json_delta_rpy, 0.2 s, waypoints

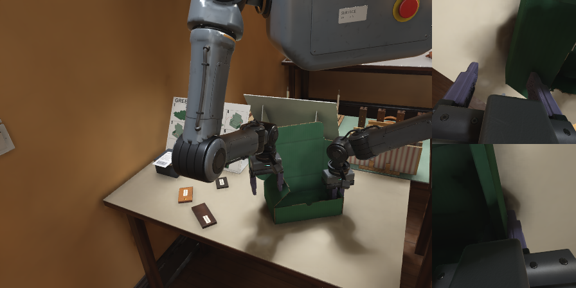R 195 -106 809, 0 0 -100, -1 -100 0, 13. L 196 140 906, 0 0 -100, 0 -100 0, 77. Base. Camera -652 327 1565, 88 -4 -48, -10 -99 -11

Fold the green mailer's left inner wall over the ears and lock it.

{"right": {"position": {"x": -0.3, "y": 0.3, "z": -1.0}, "rotation": {"roll": 0.0, "pitch": -0.1, "yaw": 0.0}, "grip": 0.00}, "left": {"position": {"x": 0.0, "y": -13.9, "z": -18.0}, "rotation": {"roll": -0.1, "pitch": 0.0, "yaw": -0.1}}, "base": {"forward": 0.0, "left": 0.2, "turn_left": 0.0}}
